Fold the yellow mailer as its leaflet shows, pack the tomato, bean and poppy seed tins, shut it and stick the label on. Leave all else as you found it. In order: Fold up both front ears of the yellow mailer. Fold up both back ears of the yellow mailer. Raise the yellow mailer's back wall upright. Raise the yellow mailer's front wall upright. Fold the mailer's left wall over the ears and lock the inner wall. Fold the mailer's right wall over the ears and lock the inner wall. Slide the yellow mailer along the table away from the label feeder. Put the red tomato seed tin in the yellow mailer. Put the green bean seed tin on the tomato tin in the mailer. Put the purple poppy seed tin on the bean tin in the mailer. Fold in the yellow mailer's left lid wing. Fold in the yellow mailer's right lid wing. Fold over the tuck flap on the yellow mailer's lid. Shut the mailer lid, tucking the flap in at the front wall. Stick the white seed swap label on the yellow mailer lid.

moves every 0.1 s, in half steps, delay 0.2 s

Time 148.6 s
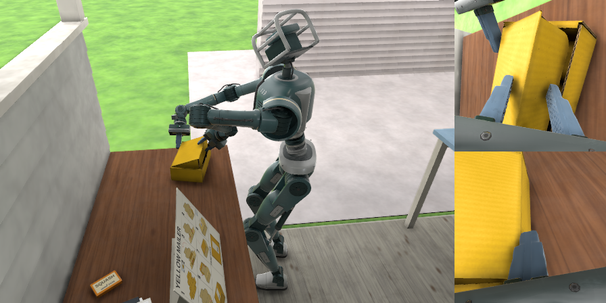C534 R436750627498557418400499502000e506698693 L468737615435568534570571492043e475656543

hold
L499504498498500486500
L504508498495500469500
L506508498495498463500
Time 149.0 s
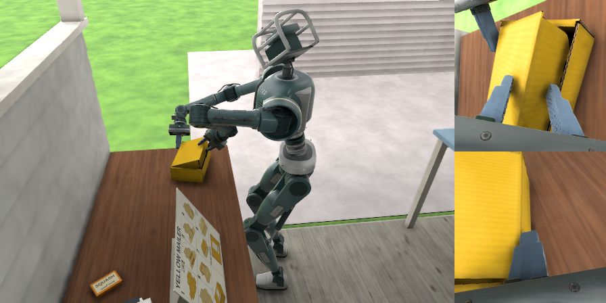C534 R436750627498557418400499502000e506698693 L468738615438571534573568491043e475655543

R502508499 L507512497495498463513
R491492508504500498500 L510516498497500467500
R481472521508502499500 L514522498497500473514
R485454535513506499500 L515526500497500484500
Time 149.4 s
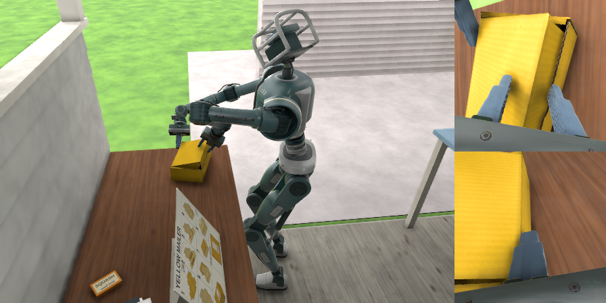C534 R435749628499558419400500502000e506698692 L470740615457585531587548490056e476650539

R499446542517510499500e511456556 L514530498499500492500e496514511
R506444545519514498500e516450563 L513532499
R507448543517514499500 L506530499
R504470524511508500500 L504520500
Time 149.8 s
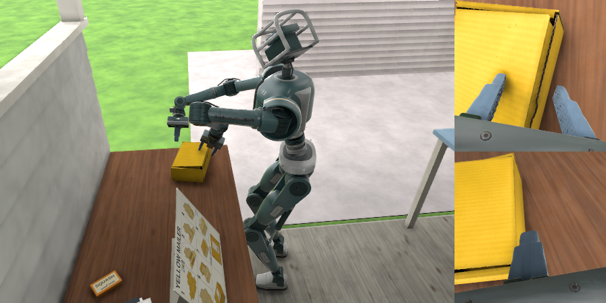C534 R434739636494567426400500509000e507689701 L472745614464588530591541490061e476652540

R501490508
hold
hold
R502492519491510493540 L514462498
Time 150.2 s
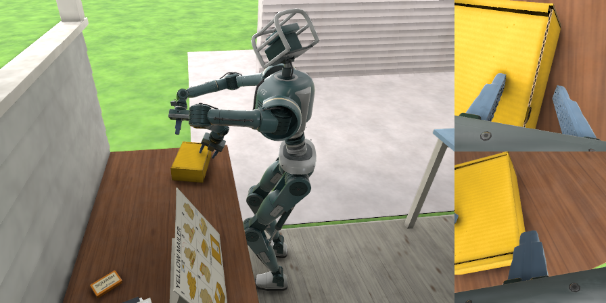C534 R434735639491570430401500512000e508686705 L473748614464588530591541490061e475655541

R503486538481520486540 L526422495501502497460
R504480549477524482540 L519406498502506490460
R503480547477524482536 L504412500507512480460
R500480546475524482500 L492416501510516474460
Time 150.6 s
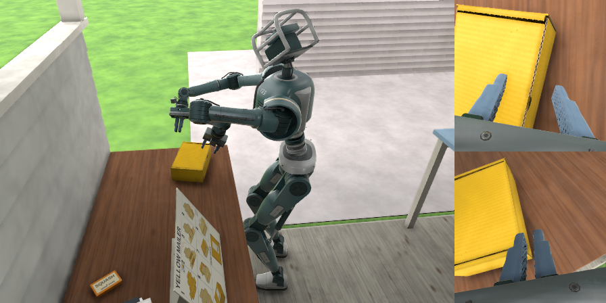C534 R435732645488564424403509523019e512687709 L477735614467589532592538488049e478645537

R503482547475524482500 L486420504512518473460
R504480549477524482500 L485420506514518472500
R503482547477524482500e529500527 L485420506513520470500
R502482545477524482500 L486420504513520470500
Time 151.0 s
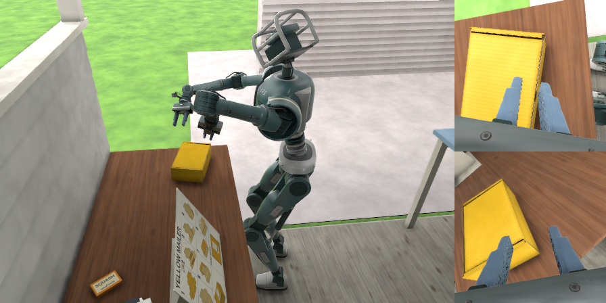C534 R435728655481552417411527537046e519689715 L475718615488590542595523480013e484633525

R501482548478524484500 L489422505513520470500
R501480548476524484500 L489420505513520470500e497532477
R502482549475524482500 L489424505512518473500e496522491
R502482549475524482500 L493450503508512483500
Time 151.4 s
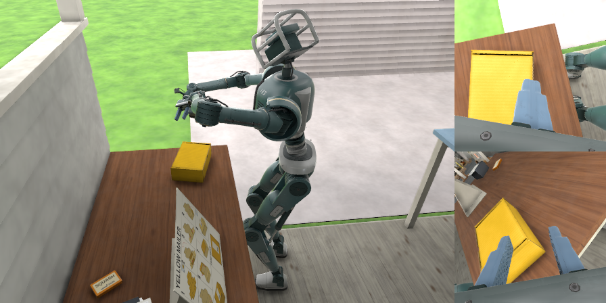C534 R435724665471540413423544546046e525690720 L471700615513585551594505468000e485640517

R501482548478524484500e532514514
R501480548478524484500e533518512 L502500499
R502480549477524482500e533518510 L502502499500500500500
R500482550475524482500e530516509 L500502500
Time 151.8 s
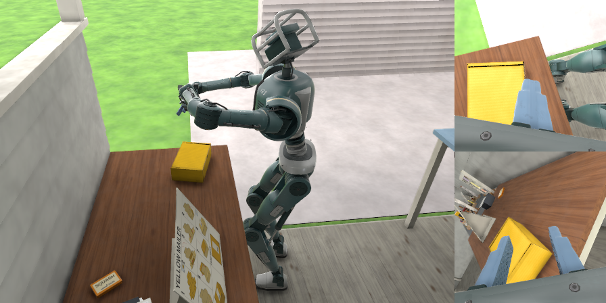C534 R436720675460530413438561549046e532692723 L470694615521582553593500463000e484641516

R500482550476524484500e530514509
R501482552478524484500e532516508
R502482549477524482500e530512509
R502482549477524482500e530510509
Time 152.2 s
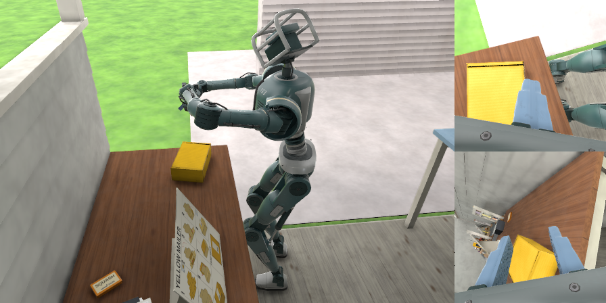C534 R436716686448521417456576547046e539695725 L470694615522582553593500463000e484641516

R500482550476524484500e529510507
R501484552476524484500e528510505
R501484552477524482500e528508505
R501482552477522482500e524506505
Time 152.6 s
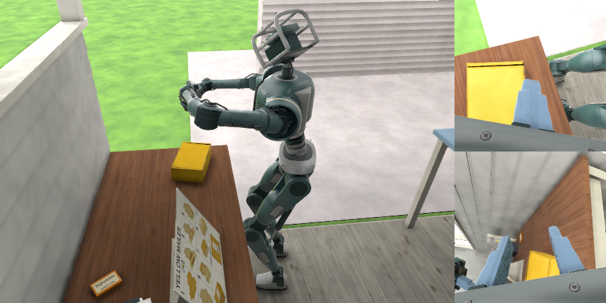C534 R436713697436514425474588539046e545697727 L470694615522582553593500463000e484641516

R501484552478524484500e527506506
R501484552478524484500e527504506
R502484551476524484500e526504504
R501484554475524482500e524500505
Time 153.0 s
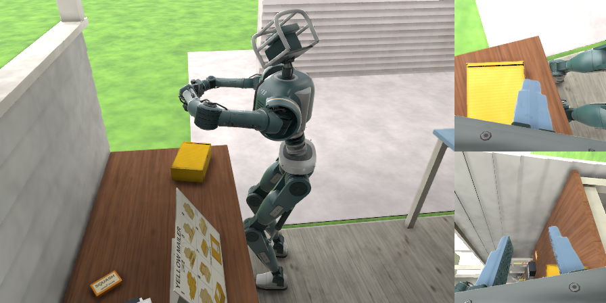C534 R436709708425512435492596527046e551698728 L470694615522582553593500463000e484642516

R501486554477524482500e522498506
R501484554478524484500e522496506
R502486551478524484500e520494507
R503486553477524482500
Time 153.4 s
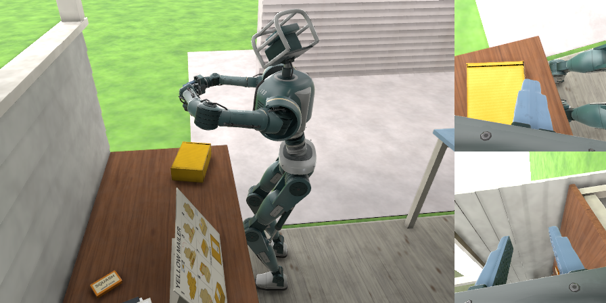C534 R437706719416512447508599510046e555698729 L470694615522582553593500463000e484641516

R503486553475524482500
R503486553475524482500
R503488553477524482500
R502488556478524484500
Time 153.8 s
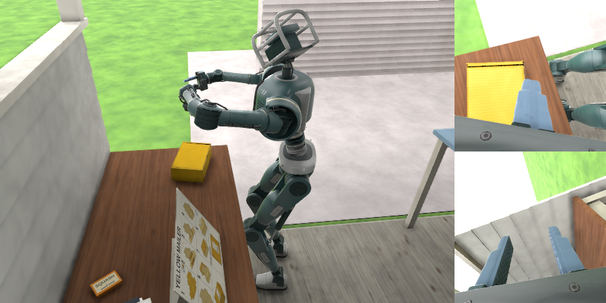C534 R438703731409515460520597490046e559693732 L470694615522582553593500463000e484641516

R504488555478526484500
R503490553477524482500
R503488553477524482500
R504488555477524482500
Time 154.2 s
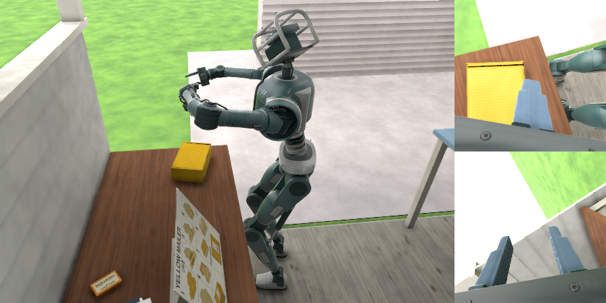C534 R438700742406521474529591470046e562686735 L470694615521582553593500463000e484641516

R506490550478524484500
R505492531484516489500
R502498510
R499500503500500500500
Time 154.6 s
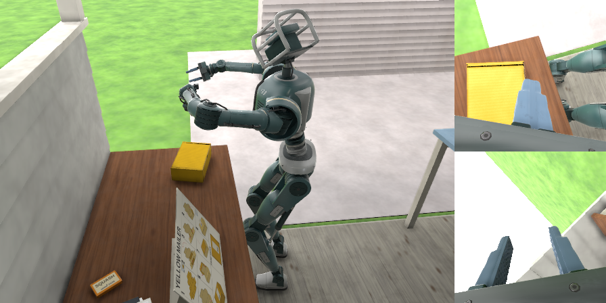C534 R439698752405528485532582452046e563679737 L470694615521582553593500463000e484641516

hold
hold
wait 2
B500501503
B498504512
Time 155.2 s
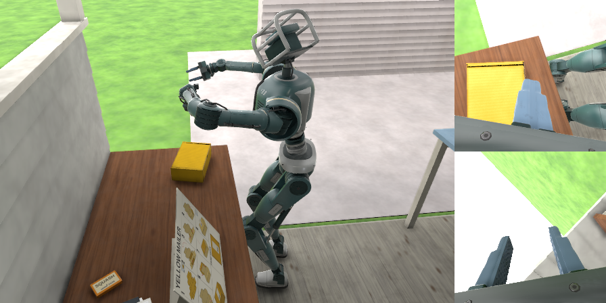C534 R439698752405528485532582452046e563679737 L470694615521582553593500463000e484641516

B496509524
B493513537
R500498496 B491517549
B489520559
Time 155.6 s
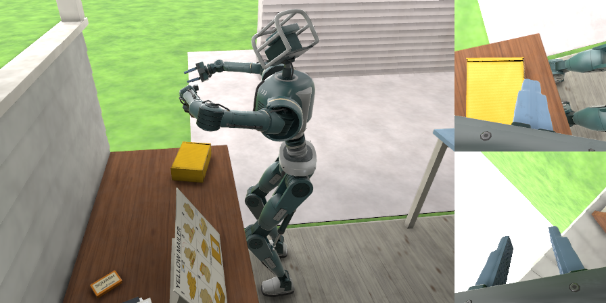C534 R433698743406528481534582454046e555679732 L471694609519582554594500467000e491641508

B488523567
B486525573
B485526577
B485527579
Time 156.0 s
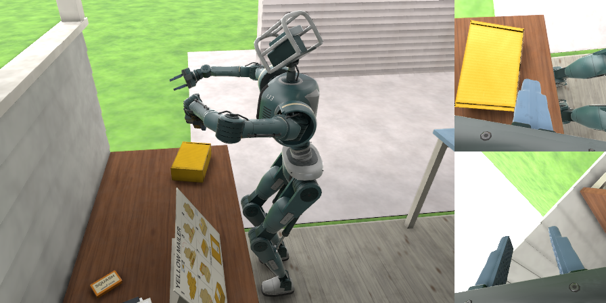C534 R414698707411528464542582461046e535679717 L475694581509582556599500484000e515641484

B485527579
B486526576
B487523570
B488521562
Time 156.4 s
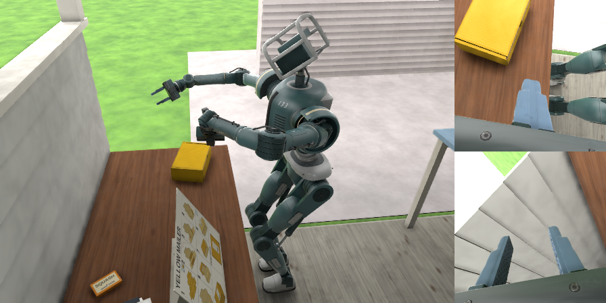C534 R399698656422528445550582471046e515679693 L488694547496582557600500507000e548641462

B490518553
B492515544
B495511532
R499502503 B497506518
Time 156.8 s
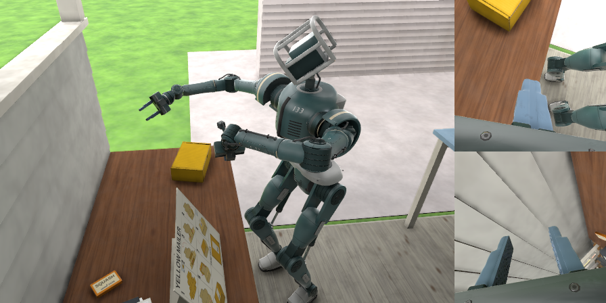C534 R397698616432528432554582481046e504679675 L503694524486582556597500525000e575641452

B500502508
B503502509
B508505520
B513508535
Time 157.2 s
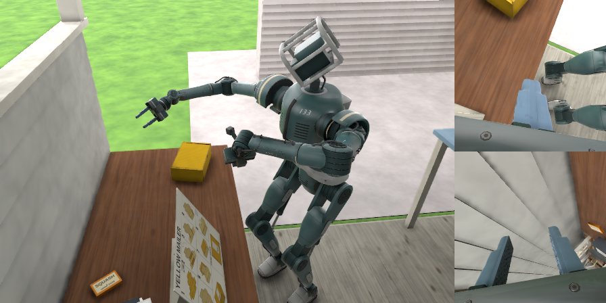C534 R397698604436528429555582483046e501679670 L507694518483582555596500530000e581641450

B517511548
B520514558
B523516566
B525517572
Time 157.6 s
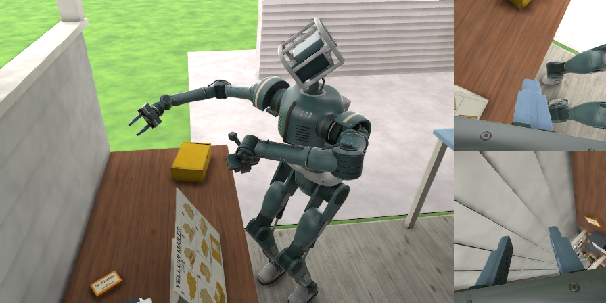C534 R391698576444528422556582489046e486679650 L511694503477582552592500540000e593641442

B527518577
B527519579
B527519579
B526519577
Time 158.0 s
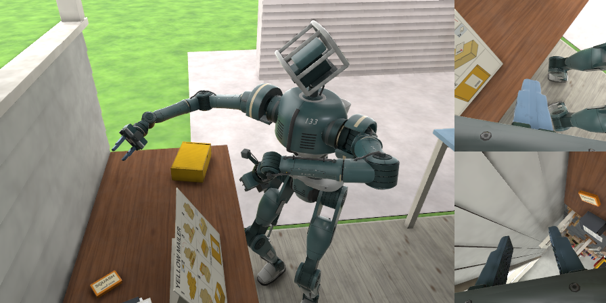C534 R390698521462528412557582502046e467679612 L522694475467582546581500559000e617641433

B525517571
B522515563
B519513555
B516510545
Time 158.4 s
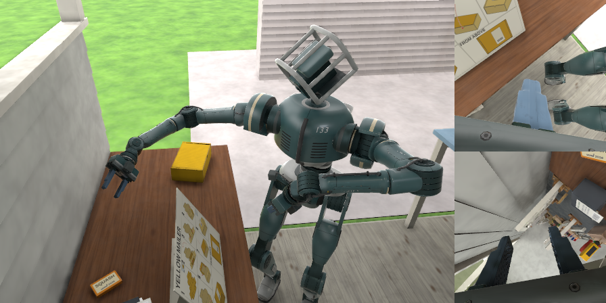C534 R402698465482528406556582514046e457679573 L541694449457582538566500575000e641641429

B512507533
B507504519
hold
hold
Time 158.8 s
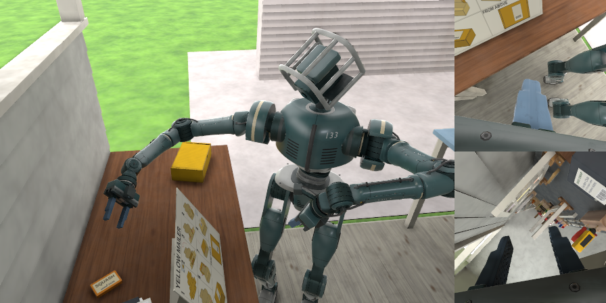C534 R413698436493529404554582521046e455679553 L553694436453582533557500582000e653641428

hold
hold
hold
R500502500 L500502500
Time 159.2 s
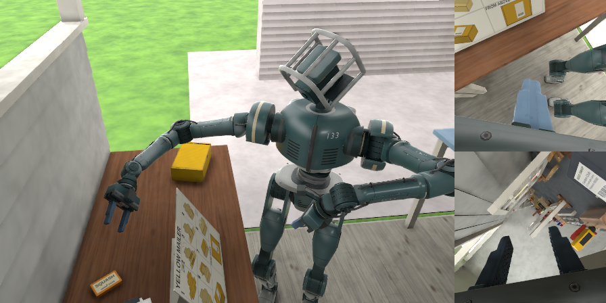C534 R413698436494528404553582521046e455679553 L553694437453582533557500582000e653641429

R500508500e500508500 L500508500e500508500
R500522500e500522500 L500522500e500522500
R500534500e500536500 L500534500e500536500
R500546500e500544500 L500546500e500544500
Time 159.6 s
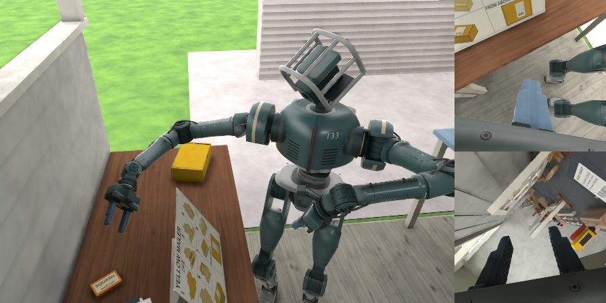C534 R413699436494528404553582521046e455681553 L553695436453582532557500582000e653643428

R500556500e500550500 L500554500e499550498
R500554500e502548499 L500554500e499550498
R500544500e500542500 L500544500e500542500
R500540500e500542500 L500542500e500542500
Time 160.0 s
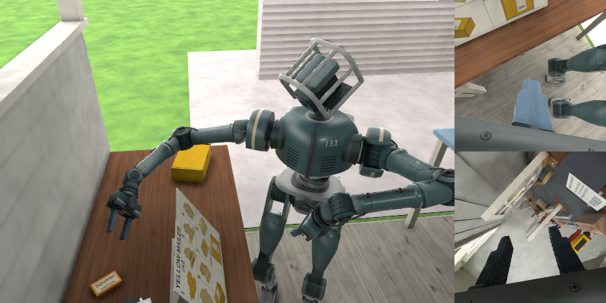C534 R413710436494528404553582521046e455691553 L553706436453582533557500582000e653654428

R500542500e500544500 L500542500e500542500
R500544500e500544500 L500542500e500544500
R500542500e500542500 L500540500e500542500
R500540500e500540500 L500540500e500540500
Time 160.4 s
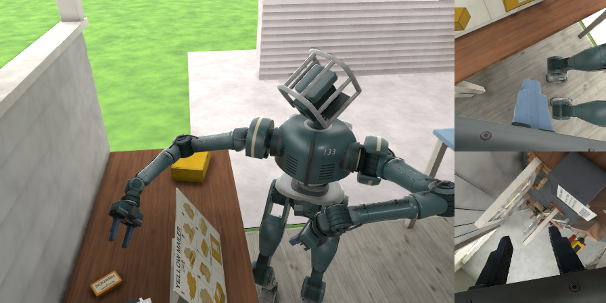C534 R414719436494528404553582521046e455700552 L553715436453582532557500582000e653662428

R500538500e500538500 L500538500e500538500
R500538500e500538500 L500540500e500540500
R500536500e500538500 L500538500e500538500
R500536500e500538500 L500536500e500538500
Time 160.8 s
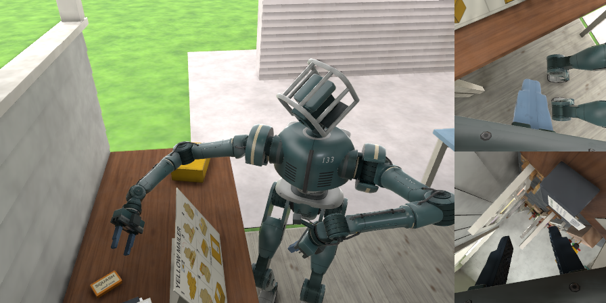C534 R413728436494528404553582521046e455708553 L553723436453582532557500582000e653671428

R500534500e500536500 L500532500e501536502
R500526500e498532501 L500524500e501532502
R500510500 L500512500
hold
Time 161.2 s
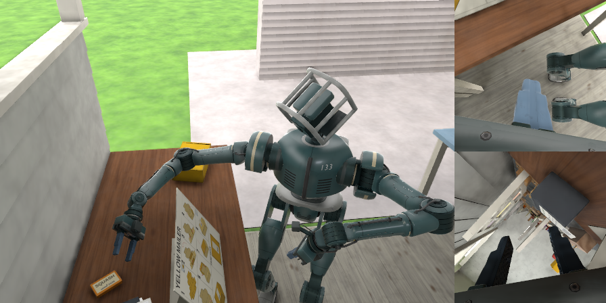C534 R413735435494528404553582521046e455716553 L553731436453582533557500582000e653678428

hold
hold
hold
R531508487500492500500
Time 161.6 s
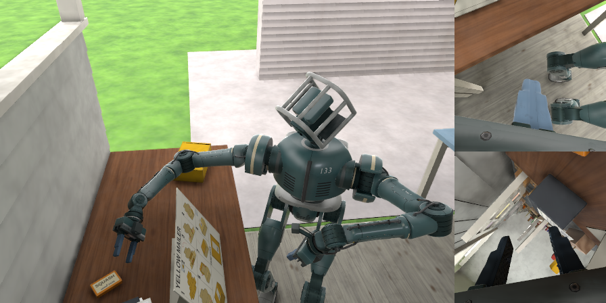C534 R413735436494528404553582521046e455716553 L553731436453582532557500582000e653679428

R562514473500482500500
R581516465500478500500
R577514467500478500500
R579514466500478500500
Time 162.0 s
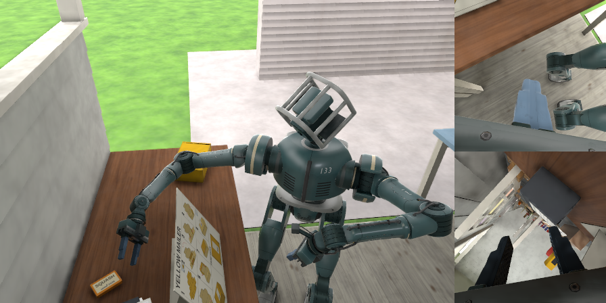C534 R422737432502528404552582525046e455719551 L553732436453582532557500582000e653679428

R572514469500478500500
R547510482
R517504493
hold
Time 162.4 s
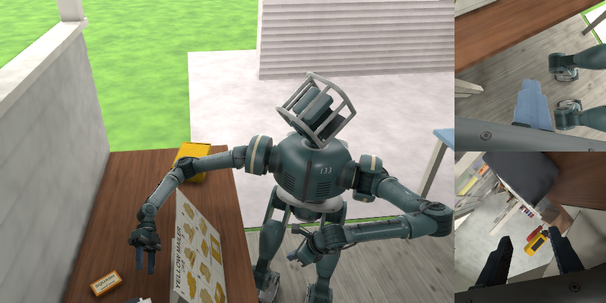C534 R437740425516528405547582533046e456723547 L553732436453582533557500582000e653679428

hold
R500500500
hold
R501500502
R499500503
R499498503
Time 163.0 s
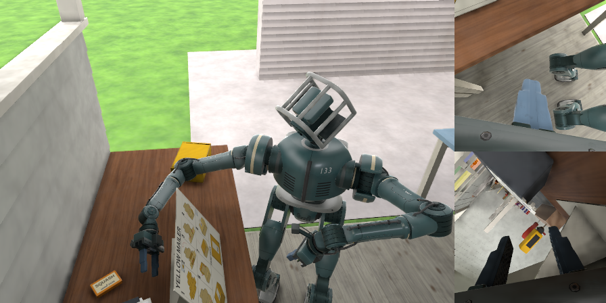C534 R438740425516528405547582533046e456723547 L553732436453582532557500582000e653679428

hold
hold
R500502500
R502506488500498500496
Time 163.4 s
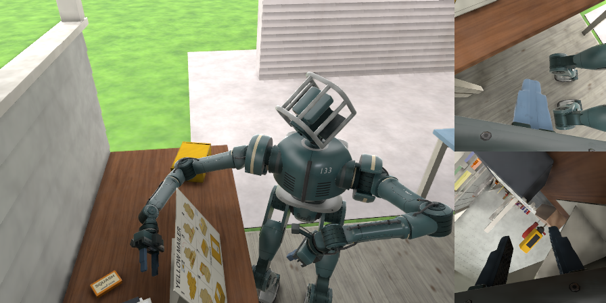C534 R438740425516528405547582533046e456722547 L553732436453582532557500582000e653679428

R505512465
R508516449500498500492
R510516441
R508516449
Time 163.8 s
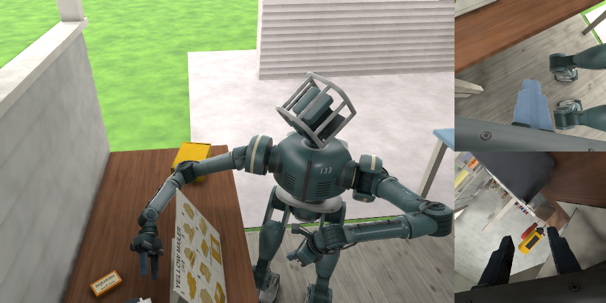C534 R439742419518528406547582533035e457726541 L553732436453582532557500582000e653679428

R508514457
R506512465e504500468
R505510467e504500470
R502506475e505502476
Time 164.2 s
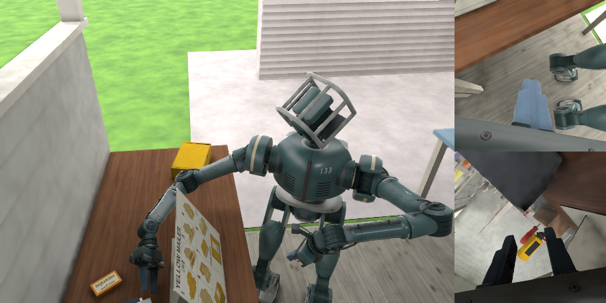C534 R441745410518528406547582534035e459728531 L553732436453582532557500582000e653679428

R502504488e503504488
Re502502499
hold
R502500499501500502464
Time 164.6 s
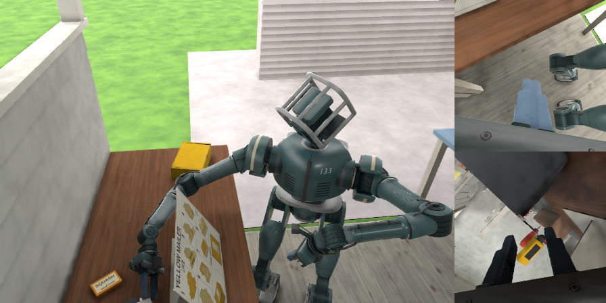C534 R441746406518528406547582533035e459729528 L553732436453582532557500582000e653679428

hold
R500500500
hold
hold
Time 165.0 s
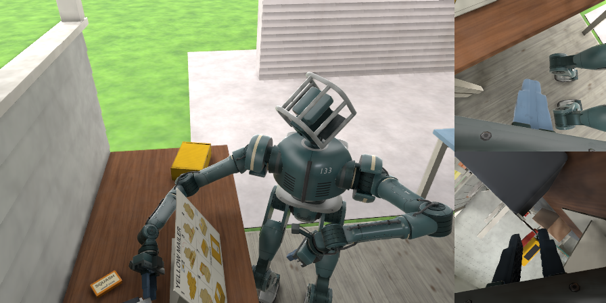C534 R441746406517529406546582534012e459729528 L553732436453582532557500582000e653679428

hold
hold
hold
R505510502
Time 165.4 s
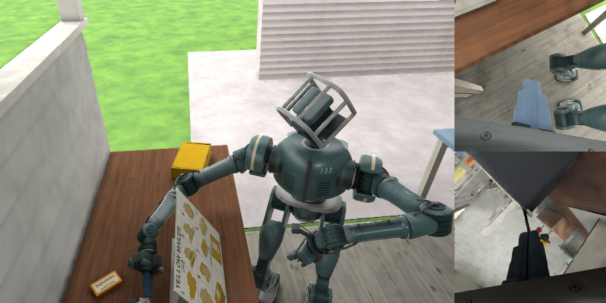C534 R440744406516526405546583531000e459729528 L553732437453582532557500582000e653679428

R501494502
R500476500
R496460500
R496464500
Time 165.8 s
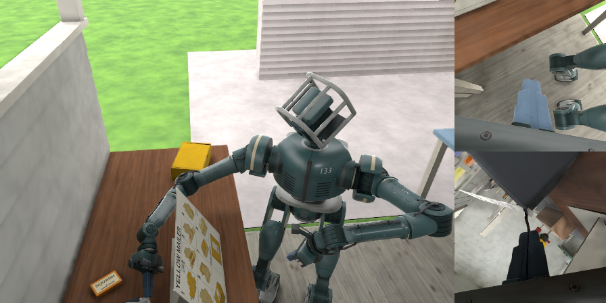C534 R440742406517528406546582533000e459727528 L553732436453582533557500582000e653679428

R497482499
hold
R500500500
hold
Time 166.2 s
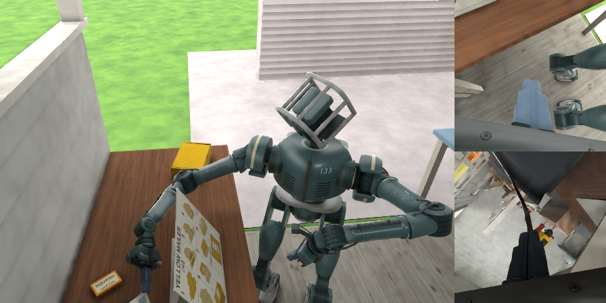C534 R440737406517529406546582534000e458725527 L553732436453582532557500582000e653679428

R492488501 L501496502
R477468503 L503486507
R466450506 L505480511
R463444510 L505478511
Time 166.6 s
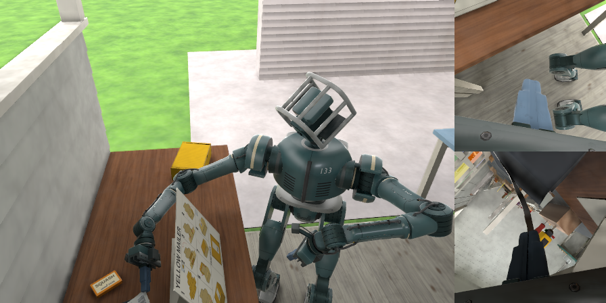C534 R438734406517529406546582534000e458724527 L553730437453582533557500582000e653679429

R465442520497502499500 L505480511
R467440540494502496500 L505480511
R469438559494502496500 L505478511
R469440570494502496500 L504478509
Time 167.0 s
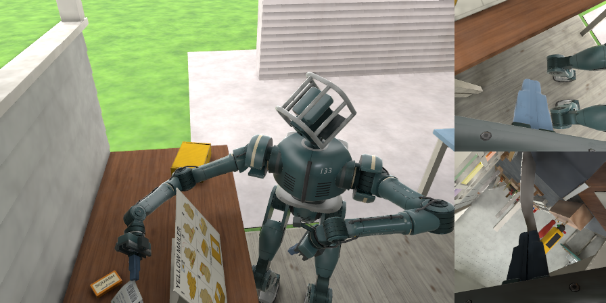C534 R430722410517527405548582532000e456719528 L554726439453582533557500582000e655677430

R474440572491502495500 L505478511e505484507
R474442572491502495500 L505480511e503482507
R479454557494502496500 L502484510
R490476528 L502492504
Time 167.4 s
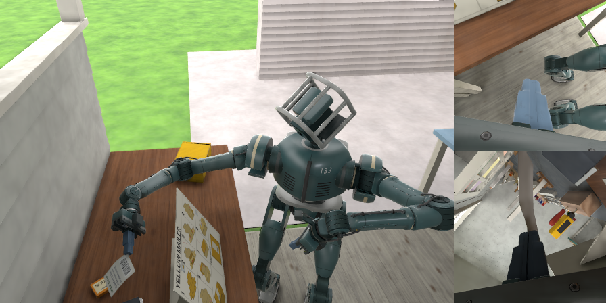C534 R424709425516521404551582526000e454715541 L555721442453582533557500582000e656674431

L500498500
hold
hold
hold
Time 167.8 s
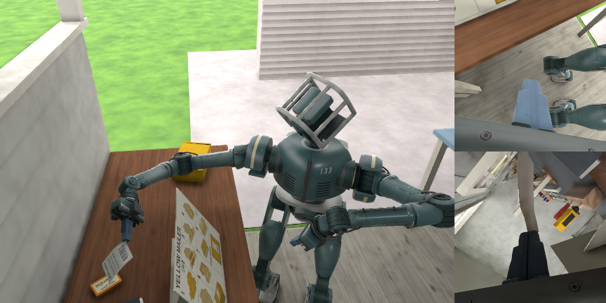C534 R423706429516520403552582525000e454713544 L556720442453582533557500582000e656673431

hold
L499500503
hold
hold
hold
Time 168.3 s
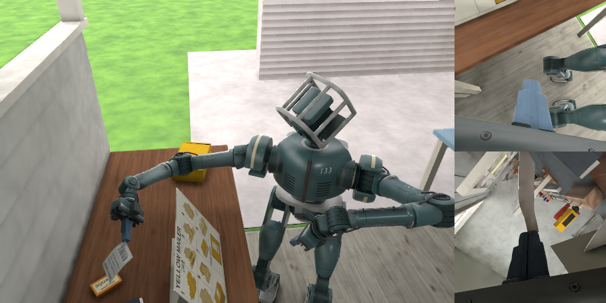C534 R423706429516520403552582525000e454713543 L555720443453582533557500582000e656673431

B499499497
B497497488
R498500501 B495495475
B492492461
B489489449
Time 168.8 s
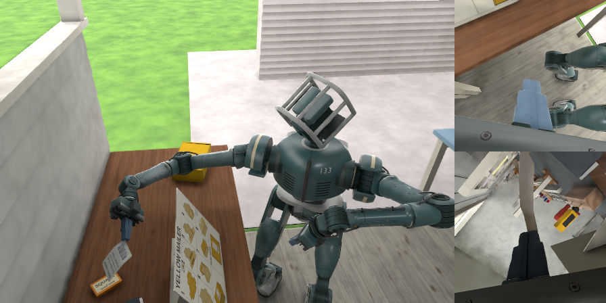C534 R420706433513520403552582524000e454713549 L553720444454582534559500581000e652673430

R499500503 B487487439
B485486432
B484485426
L500500500 B483484423
